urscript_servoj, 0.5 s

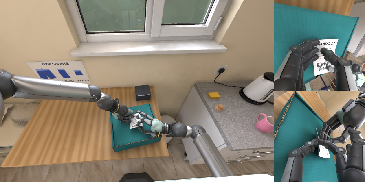R joints -10 21 -5 107 -63 -3 41, 423 -32 130, 32 90 -31, 54 10 84, 0, tips 0 -10 143, 23 78 145, 0 3 143, -23 81 144. L joints 90 31 -123 105 -28 -3 -102, 486 18 118, 8 -49 -87, 14 -86 49, 4, tips 0 12 145, 23 -9 146, 0 -9 147, -23 -8 146. Torso joints 885. Base. Camera 132 -4 770, 66 -4 -75, -6 -100 0
servoj([-0.1725, 0.3606, -0.0941, 1.8604, -1.0979, -0.0514, 0.7175]) # right
rq_move(255) # right
set_thumb([0.000, -0.010, 0.143]) # right
set_index([0.023, 0.078, 0.145]) # right
set_middle([0.000, 0.003, 0.143]) # right
set_ring([-0.023, 0.081, 0.144]) # right
servoj([1.5674, 0.5437, -2.1518, 1.8399, -0.4953, -0.0559, -1.7761]) # left
rq_move(248) # left
set_thumb([0.000, 0.012, 0.145]) # left
set_index([0.023, -0.009, 0.146]) # left
set_middle([0.000, -0.009, 0.147]) # left
set_ring([-0.023, -0.008, 0.146]) # left
set_torso([0.885])
set_base([0.000, 0.000, 0.0000])

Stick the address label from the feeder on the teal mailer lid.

servoj([-0.1806, 0.3604, -0.0895, 1.8408, -1.0893, 0.0018, 0.6555]) # right
set_thumb([0.000, -0.002, 0.140]) # right
set_middle([0.000, -0.009, 0.136]) # right
servoj([1.6007, 0.5609, -2.1425, 1.8592, -0.5252, -0.0373, -1.7662]) # left
rq_move(243) # left
set_thumb([0.000, 0.012, 0.146]) # left
set_index([0.023, -0.014, 0.148]) # left
set_middle([0.000, -0.011, 0.147]) # left
set_ring([-0.023, -0.017, 0.149]) # left
set_base([0.000, 0.000, -0.0001])
